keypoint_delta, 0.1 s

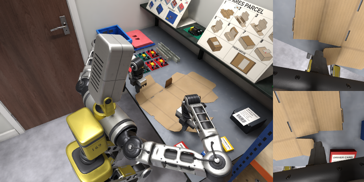R 227 826 532, 0 100 0, 65 -1 -76, 0. L -15 826 812, -1 100 1, 65 1 -76, 0. Base. Camera 876, -2 71 70, 100 3 0

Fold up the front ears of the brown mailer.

R493488508496500506502500499 L507488492503500498503501498 B500500500
